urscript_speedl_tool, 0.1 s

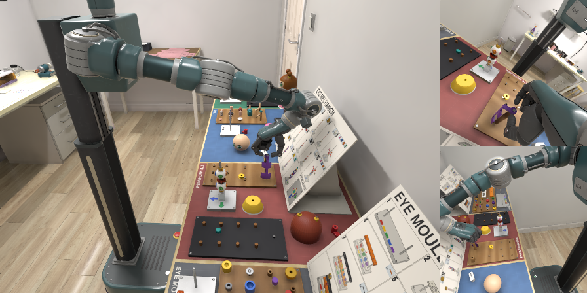R 142 527 789, -9 99 -8, -99 -9 8, 13, tips 17 27 107, 17 66 108, 7 43 74, -10 40 66, -21 39 59. Base. Camera 615, -2 52 85, 100 4 0

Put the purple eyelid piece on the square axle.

speedl(in_tool([-0.002, -0.002, 0.011, 0.00, 0.00, 0.00]), a=5)
rq_move(221)
set_thumb([0.000, 0.000, 0.000])
set_index([0.000, 0.000, 0.000])
set_middle([0.000, 0.000, 0.000])
set_ring([0.000, 0.000, 0.000])
set_little([0.000, 0.000, 0.000])
set_base([0.000, 0.000, 0.00])
